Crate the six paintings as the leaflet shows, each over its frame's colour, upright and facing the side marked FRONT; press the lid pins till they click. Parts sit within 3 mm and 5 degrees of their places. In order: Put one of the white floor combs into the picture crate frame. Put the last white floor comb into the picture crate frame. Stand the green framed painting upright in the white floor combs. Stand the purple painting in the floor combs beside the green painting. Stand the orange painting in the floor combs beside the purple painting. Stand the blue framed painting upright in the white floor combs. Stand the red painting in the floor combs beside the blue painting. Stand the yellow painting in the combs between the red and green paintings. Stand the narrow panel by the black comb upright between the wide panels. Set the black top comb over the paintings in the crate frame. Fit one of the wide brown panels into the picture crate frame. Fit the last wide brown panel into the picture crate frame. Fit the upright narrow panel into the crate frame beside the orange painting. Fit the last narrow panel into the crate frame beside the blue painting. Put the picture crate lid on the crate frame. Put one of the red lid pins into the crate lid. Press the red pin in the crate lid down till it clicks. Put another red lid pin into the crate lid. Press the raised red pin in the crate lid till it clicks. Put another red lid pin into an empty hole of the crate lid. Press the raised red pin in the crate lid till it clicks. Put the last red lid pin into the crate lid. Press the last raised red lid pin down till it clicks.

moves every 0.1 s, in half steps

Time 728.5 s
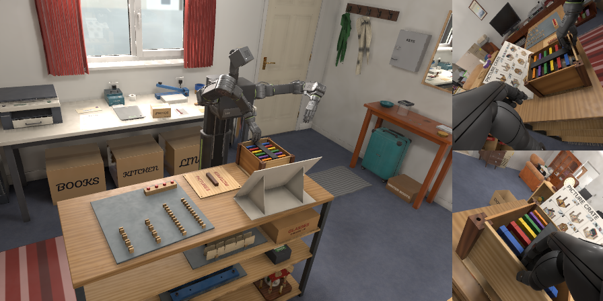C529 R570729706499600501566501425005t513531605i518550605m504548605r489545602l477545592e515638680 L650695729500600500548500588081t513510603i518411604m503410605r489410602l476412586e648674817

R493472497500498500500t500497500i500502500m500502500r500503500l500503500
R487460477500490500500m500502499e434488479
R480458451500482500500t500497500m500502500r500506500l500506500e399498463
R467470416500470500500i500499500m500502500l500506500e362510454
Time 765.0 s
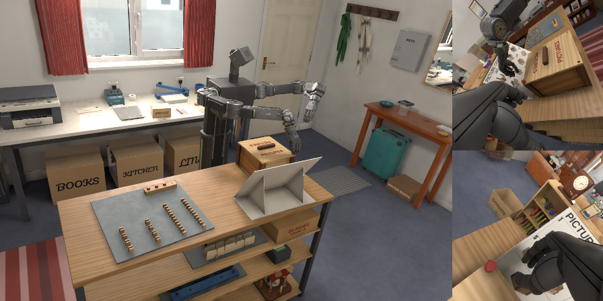C529 R616716658490599509567514427020t515526604i517559606m504558605r490559602l477561592e530671676 L649695729500600500548500588081t513510603i518411604m503410605r489410602l476412586e648674818

R360494443499512498500t497493501i500499500r500499500l500499500
R356500444499512498500t499494500i500502500m500502500r500502500l500502500
R353502443499514498500t499496500
R350502445499514498500e361488462
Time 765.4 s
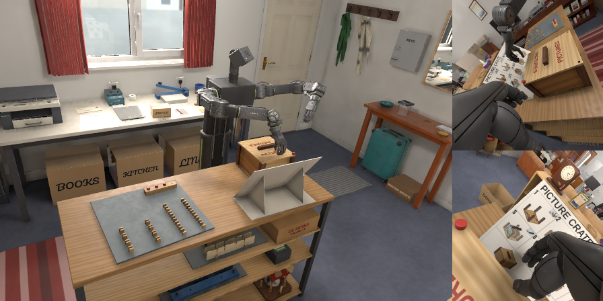C529 R594715649493599509562511423029t513519605i517560606m504560605r490560602l477562592e508666666 L650695729500600500548500588081t513510603i518411604m503410605r489410602l476412586e648674818

R348500446499512498500
R347502449497512499500
R348502451497512499500
R348502451497512499500e368504503
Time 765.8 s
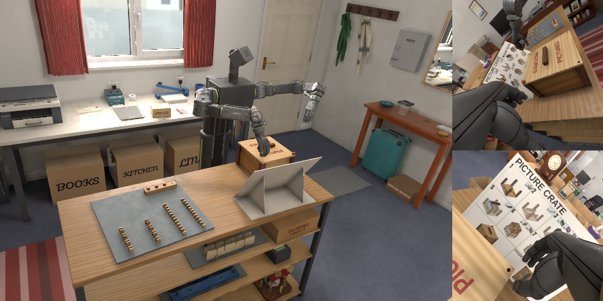C529 R570715641495600508557509418030t513518605i517561606m504560605r490561602l477562592e486666662 L649695729500600500548500588081t513510603i518411604m503410605r489410602l476412586e648674818

R350502452497514499500e367504513
R348504454497512499500e368506521
R346504455497512499500e369512530
R347506456499512498500e376512538
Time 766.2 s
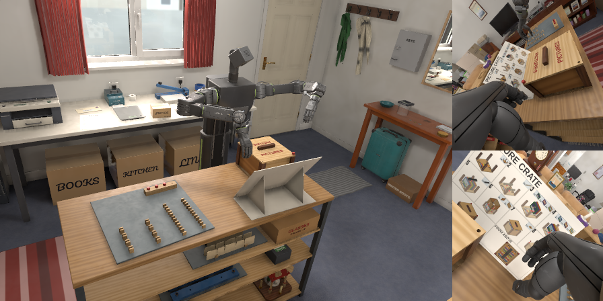C529 R547715633496600506552507415030t513518605i517561606m504560605r490561602l477562592e464667665 L649695729500600500548500588081t513510603i518411604m503410605r489410602l476412586e648674818

R347508459497514499500
R348510461497514499500
R349512462497512499500
R348514465497512499500
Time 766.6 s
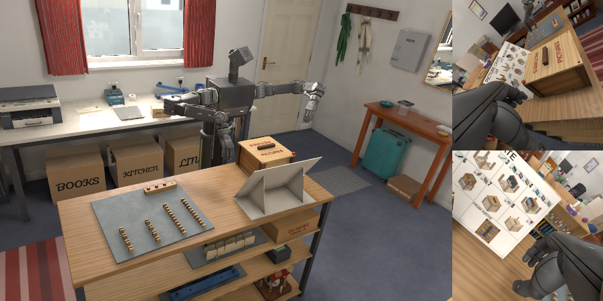C529 R523716627498600505546506411030t513518605i517561606m504560605r490561602l477562592e445671673 L649695729500600500548500588081t513510603i518411604m503410605r489410602l476412586e648674818

R348516465497512499500
R348518468497512499500
R349520470497512499500
R349524470497512499500
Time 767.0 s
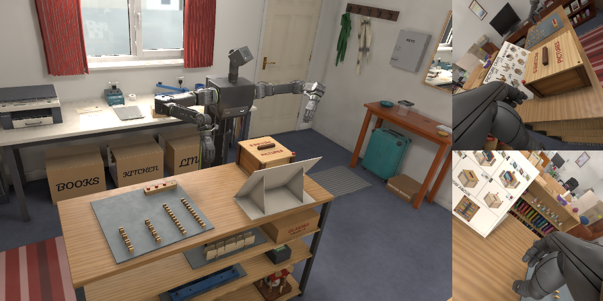C529 R499719621499600504540504408030t513518605i517561606m504560605r490561602l477562592e430676684 L649695729500600500548500588081t513510603i518411604m503410605r489410602l476412586e648674818

R350528471497512499500
R349532474496512501500
R350534476496512501500
R352540477496512501500
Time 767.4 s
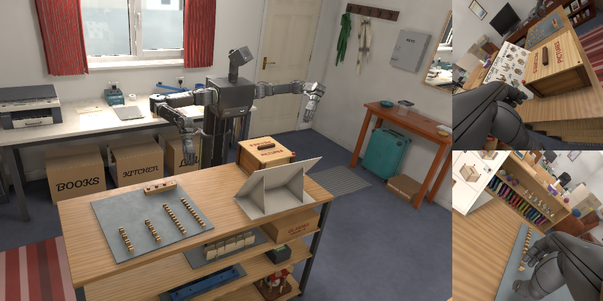C529 R475724617499600502534502406030t513518605i517561606m504560605r490561602l477562592e421679696 L649695729500600500548500588081t513510603i518411604m503410605r489410602l476412586e648674817

R354544478496512501500e472518552
R361556481497512499500e478518543
R369568483497512499500
R389584487
